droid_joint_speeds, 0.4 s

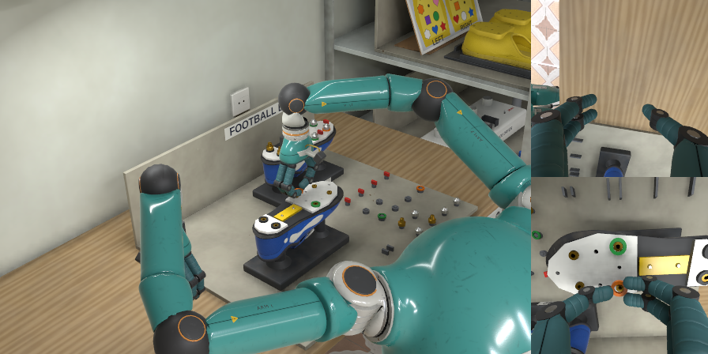R joints 152 30 -96 66 -55 90 138, 524 64 168, 0 -1 -100, -28 96 0, 11, tips 0 -16 130, 12 13 131, -12 12 131. L joints 142 122 -83 114 -68 112 49, 349 458 177, 0 -1 -100, 91 41 0, 62, tips 0 40 145, 12 -39 146, -12 -39 147. Torso joints 332. Base. Camera -741 850 1076, 76 -42 -50, -51 -86 -5

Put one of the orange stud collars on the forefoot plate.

[-0.01, -0.01, -0.01, 0.00, -0.01, -0.02, 0.00, 1.00, 0.000, 0.000, 0.000, 0.000, 0.000, 0.000, 0.000, 0.000, 0.000, 0.00, 0.00, 0.00, 0.00, 0.00, 0.00, 0.00, 0.50, 0.000, 0.000, 0.000, 0.000, 0.000, 0.000, 0.000, 0.000, 0.000, 0.000, 0.000, 0.000, 0.000]
